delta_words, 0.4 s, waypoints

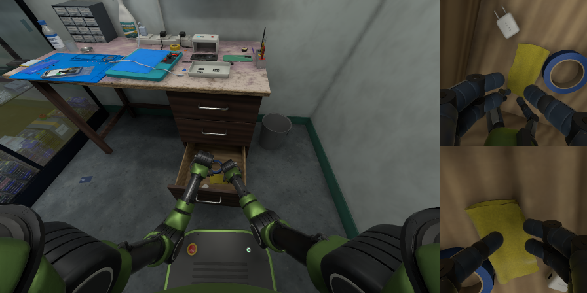R 45 929 457, -7 99 -7, -19 -8 -98, 20, tips 0 -19 145, 12 18 146, -12 18 146. L -64 800 436, 10 99 -2, -17 4 99, 20, tips 0 19 146, 12 -18 146, -12 -18 146. Base. Head 1 52. Camera 995, 0 79 62, 100 0 0

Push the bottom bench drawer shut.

R right 3 up 98 near 3 tipnear 1 tipleft 1 open 1t500500500i500501500m500500500 L left 46 up 70 near 80 tipaway 8 ccw 26 tipright 6 open 1t500501500i500500500m500499500 B500500500 E500500
